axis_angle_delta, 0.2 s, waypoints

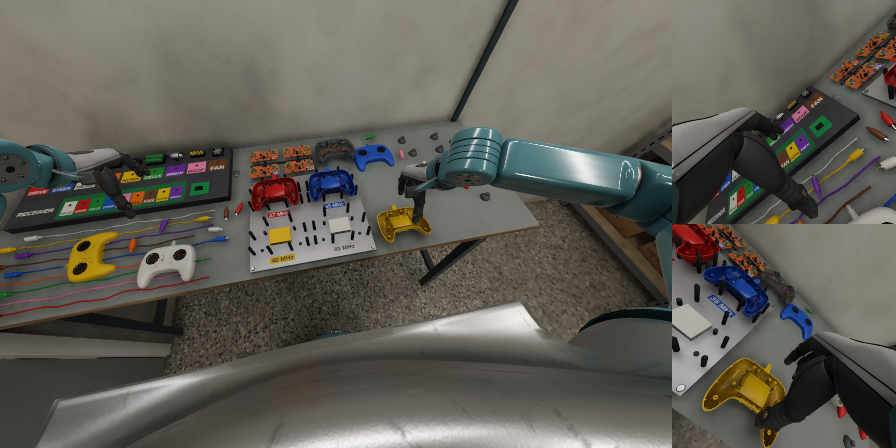R 419 -246 84, -17 -1 -99, 99 -1 -17, 55, tips 15 -1 124, 15 95 125, 6 44 74. L 529 360 142, 1 0 -100, -100 0 -1, 96, tips 15 12 123, 21 -106 124, 4 -106 125. Base. Camera 140 -13 531, 50 -10 -86, -19 -98 0

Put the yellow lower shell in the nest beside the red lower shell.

right position: -0.4 -0.8 -1.8; rotation: -0.46 0.84 -0.29 0.3; gripper: 5.5; thumb: 0.0 0.0 0.0; index: 0.0 -0.1 0.0; middle: 0.0 0.0 0.0
left position: 0.0 -0.1 0.0; rotation: 0.24 0.97 -0.06 0.3
base: 0.0 0.1 0.0
